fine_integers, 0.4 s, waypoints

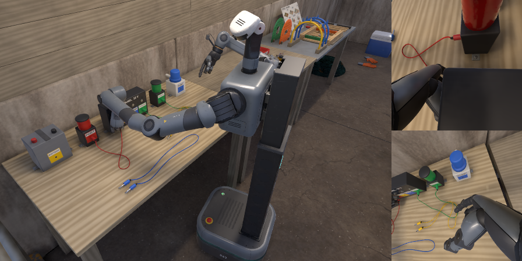R 375 -265 240, -11 85 -52, 57 -37 -73, 49, tips 17 2 124, 28 91 125, 6 44 75, -13 40 67. L 697 169 36, 31 -47 -83, 29 -78 55, 3, tips 10 -32 105, 25 -59 108, 6 -45 64, -14 -43 56. Base. Camera -198 1008 898, 35 -71 -61, -90 -44 0
37507,-26454,24034,-20044,-7027,-2517,4882,1677,208,12356,2756,9070,12537,560,4409,7485,-1309,4007,6679,69653,16881,3614,25211,5030,3042,336,1001,-3234,10475,2508,-5938,10847,560,-4502,6387,-1355,-4277,5632,0,0,0

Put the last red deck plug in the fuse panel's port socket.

37464,-26451,24055,-20050,-7031,-2520,4837,1685,197,12355,2719,9069,12538,560,4408,7474,-1311,4007,6689,69600,16915,3643,25215,5040,3051,1088,1808,-2668,10799,2552,-6431,10830,560,-4360,7538,-1337,-3999,6503,-27,0,16
